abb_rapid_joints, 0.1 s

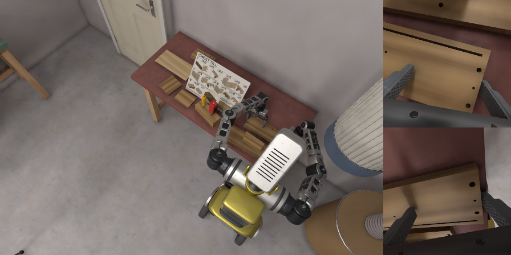R joints 68 7 -69 45 82 -94 -139, 515 -46 26, -29 21 -93, -14 -98 -17, 110. L joints 74 22 -83 44 95 -93 -160, 529 190 28, -31 -17 -93, -1 98 -18, 110. Torso joints 398. Base. Camera -346 71 1580, 34 26 -90, 58 -81 -2
T_ROB_R: MoveAbsJ [68.2,6.6,-69.1,44.8,81.7,-93.8,-138.7], vmax, fine, tool0;
T_ROB_R: g_MoveTo 110.0;
T_ROB_L: MoveAbsJ [74.3,21.8,-83.4,43.8,95.4,-93.4,-159.7], vmax, fine, tool0;
T_ROB_L: g_MoveTo 110.0;
Set_torso [397.8];
Set_base [0.0,0.0,0.0];

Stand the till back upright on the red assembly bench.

T_ROB_R: MoveAbsJ [68.2,7.0,-67.6,47.7,83.0,-92.7,-136.8], vmax, fine, tool0;
T_ROB_L: MoveAbsJ [74.6,22.2,-81.8,46.7,97.2,-93.2,-158.0], vmax, fine, tool0;
